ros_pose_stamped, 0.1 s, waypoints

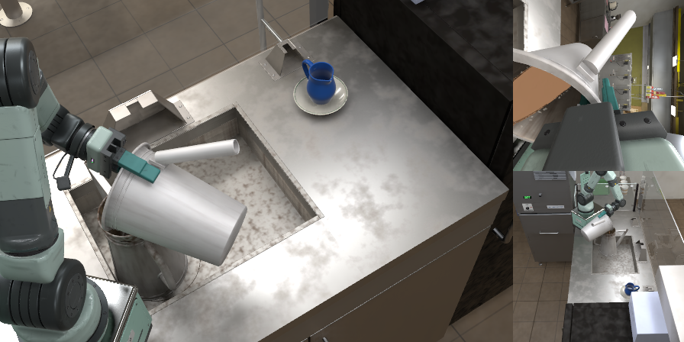R 270 -118 342, -17 -93 -31, -6 -31 95, 17. Camera -336 -557 1385, 52 20 -83, 25 -97 -8
pose: {position: {x: 0.2697, y: -0.1179, z: 0.3419}, orientation: {x: 0.806, y: -0.075, z: -0.054, w: 0.584}}
gripper: {position: 0.0167}

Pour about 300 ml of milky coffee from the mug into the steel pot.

pose: {position: {x: 0.2699, y: -0.1153, z: 0.3452}, orientation: {x: 0.793, y: -0.075, z: -0.053, w: 0.603}}
gripper: {position: 0.0001}
